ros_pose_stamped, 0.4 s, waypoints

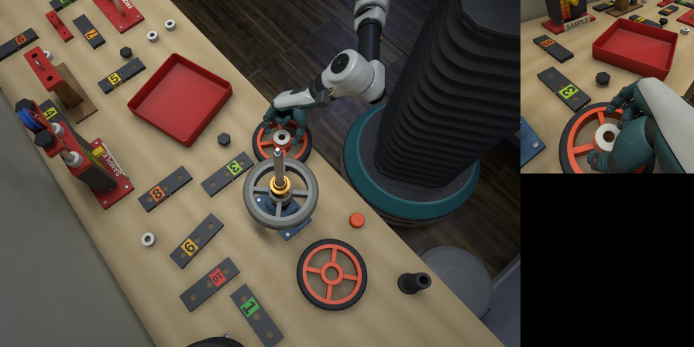R 367 -462 854, 51 -9 -86, -19 -98 0, 37, tips 15 11 124, 15 82 125, 7 43 74, -10 40 64, -21 39 59. Base. Camera 748 -343 1626, -33 -17 -93, -28 96 -8
pose: {position: {x: 0.3670, y: -0.4616, z: 0.8536}, orientation: {x: 0.959, y: -0.091, z: 0.267, w: 0.024}}
gripper: {position: 0.0367}
thumb: {thumb_x: 0.0148, thumb_y: 0.0112, thumb_z: 0.1242}
index: {index_x: 0.0148, index_y: 0.0822, index_z: 0.1254}
middle: {middle_x: 0.0066, middle_y: 0.0434, middle_z: 0.0736}
ring: {ring_x: -0.0100, ring_y: 0.0402, ring_z: 0.0640}
little: {little_x: -0.0212, little_y: 0.0387, little_z: 0.0588}
base: {forward: 0.0000, left: 0.0000, turn_left: 0.000}

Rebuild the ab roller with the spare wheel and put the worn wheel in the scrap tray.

pose: {position: {x: 0.4512, y: -0.4544, z: 0.9709}, orientation: {x: 0.952, y: 0.145, z: 0.265, w: -0.042}}
gripper: {position: 0.0362}
thumb: {thumb_x: 0.0148, thumb_y: 0.0108, thumb_z: 0.1242}
index: {index_x: 0.0147, index_y: 0.0825, index_z: 0.1254}
middle: {middle_x: 0.0067, middle_y: 0.0434, middle_z: 0.0740}
ring: {ring_x: -0.0100, ring_y: 0.0402, ring_z: 0.0660}
little: {little_x: -0.0208, little_y: 0.0388, little_z: 0.0586}
base: {forward: 0.0000, left: 0.0001, turn_left: 0.000}
